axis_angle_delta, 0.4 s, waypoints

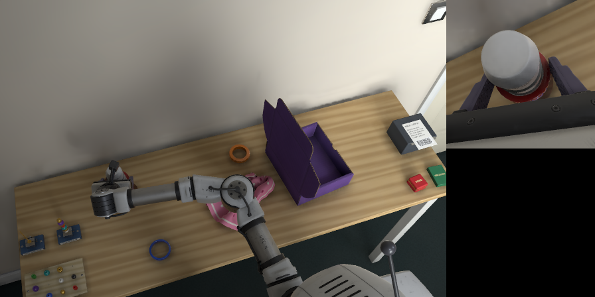R 825 378 106, 69 -12 -72, -19 -98 -1, 80. Base. Camera 77 261 1359, 52 -17 -84, -28 -96 2

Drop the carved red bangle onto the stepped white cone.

position: 0.0 0.0 -0.4; gripper: 6.7
base: 0.0 0.0 0.0
